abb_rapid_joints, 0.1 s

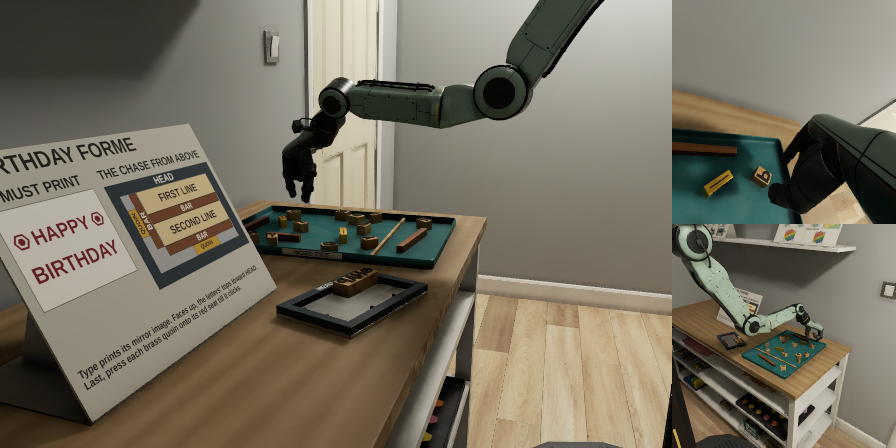R joints -7 25 69 -22 -60 35, 753 32 68, 4 -2 -100, 92 -40 4, 19, tips 20 29 149, 20 83 150, 8 52 89, -13 48 79. Torso joints 725. Base. Camera -53 1205 349, 50 -83 -24, -86 -51 0
MoveAbsJ [-7.0,24.7,69.2,-21.6,-60.3,35.5], vmax, fine, tool0;
g_MoveTo 18.9;
Set_thumb [19.6,29.5,148.8];
Set_index [20.1,82.6,150.2];
Set_middle [8.3,52.3,89.0];
Set_ring [-13.4,48.5,79.2];
Set_torso [725.2];
Set_base [0.0,0.0,0.0];

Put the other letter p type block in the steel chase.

MoveAbsJ [-7.4,25.3,67.3,-22.2,-59.3,36.5], vmax, fine, tool0;
g_MoveTo 13.1;
Set_thumb [19.6,34.6,147.8];
Set_index [20.6,77.0,149.3];
Set_middle [8.3,52.2,88.0];
Set_ring [-13.4,48.7,78.8];
